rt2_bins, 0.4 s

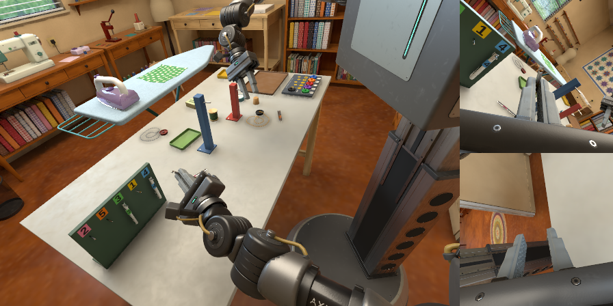R 376 -229 247, -16 77 -62, 69 -36 -63, 30. L 595 70 201, 50 -86 -2, -67 -41 62, 5. Base. Camera 463 474 597, 1 -76 -65, -99 8 -11

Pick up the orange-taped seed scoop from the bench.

0 88 70 99 84 100 152 186 160 133 95 164 92 157 255 128 128 128
